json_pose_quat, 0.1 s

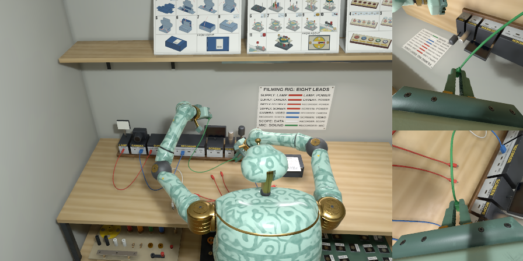R 640 50 115, 27 44 -85, 67 55 50, 10. L 695 191 356, 64 -53 -56, 34 84 -41, 10. Base. Camera -747 218 1262, 82 2 -57, 0 -100 -4
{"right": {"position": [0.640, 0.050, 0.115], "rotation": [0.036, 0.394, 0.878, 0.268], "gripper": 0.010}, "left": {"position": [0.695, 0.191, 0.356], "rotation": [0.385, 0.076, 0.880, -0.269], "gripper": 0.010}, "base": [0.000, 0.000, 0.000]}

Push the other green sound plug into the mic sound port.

{"right": {"position": [0.654, 0.041, 0.118], "rotation": [0.093, 0.319, 0.914, 0.231], "gripper": 0.000}, "left": {"position": [0.704, 0.210, 0.286], "rotation": [0.344, 0.060, 0.908, -0.233], "gripper": 0.000}}
